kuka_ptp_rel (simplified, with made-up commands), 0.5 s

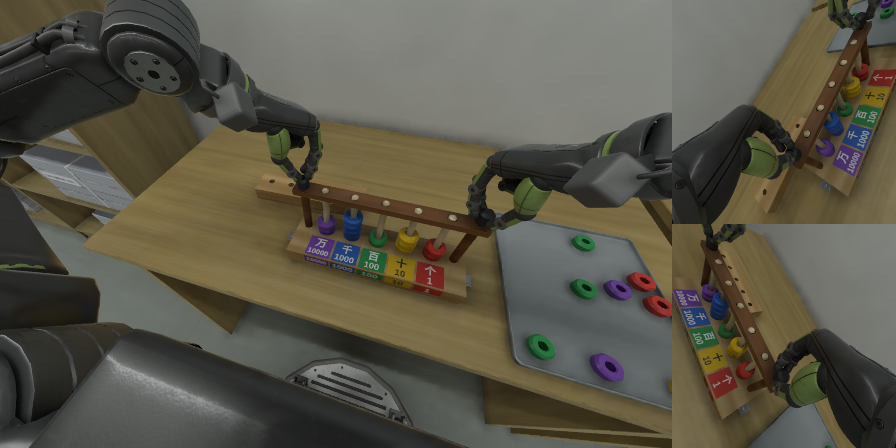R joints 94 53 -62 133 85 -84 45, 370 -121 963, 4 1 -100, 82 58 4, 13, tips 14 32 124, 24 57 125, 6 62 125, -10 43 56, -22 42 51. L joints 111 66 -81 132 94 -72 36, 373 165 971, 4 -3 -100, -82 57 -5, 3, tips 15 -39 123, 23 -55 125, 6 -58 124, -10 -41 60, -22 -40 55. Torso joints 261. Base. Camera 92 21 1224, 60 18 -78, 29 -96 0

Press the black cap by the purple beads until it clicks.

R: PTP_REL {A1 -0.47, A2 0.39, A3 -0.13, A4 0.56, A5 -0.43, A6 0.33, A7 0.11}
R: GRIP(20.4)
R: SET_thumb({thumb_x -1.3, thumb_y -16.9, thumb_z 4.1})
R: SET_index({index_x 1.4, index_y 9.6, index_z 1.9})
R: SET_middle({middle_x 0.5, middle_y 13.9, middle_z 4.8})
L: PTP_REL {A1 6.46, A2 -0.27, A3 2.47, A4 -4.84, A5 8.30, A6 -5.26, A7 -3.66}
L: GRIP(17.2)
L: SET_thumb({thumb_x -0.5, thumb_y 15.2, thumb_z 2.2})
L: SET_index({index_x 1.3, index_y -14.1, index_z 1.4})
L: SET_middle({middle_x 0.0, middle_y -13.9, middle_z 1.5})
L: SET_ring({ring_x 0.0, ring_y 0.6, ring_z 2.7})
L: SET_little({little_x -0.2, little_y 0.0, little_z 1.2})
